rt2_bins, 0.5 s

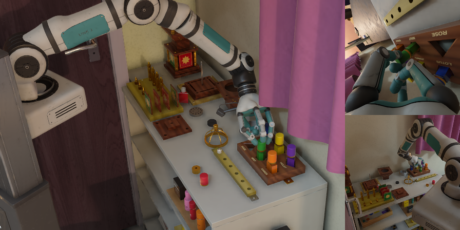R 523 -470 86, -41 -61 -68, 91 -35 -23, 20, tips 0 -15 145, -22 7 87, -9 -14 111, -12 18 150, -39 -13 146. Base. Camera -594 -1286 1115, 57 61 -55, 69 -72 -8

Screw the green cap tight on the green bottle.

0 129 128 128 132 127 96 247 128 128 128 128 128 128 128 128 128 128 128 128 128 128 128 128 128 128
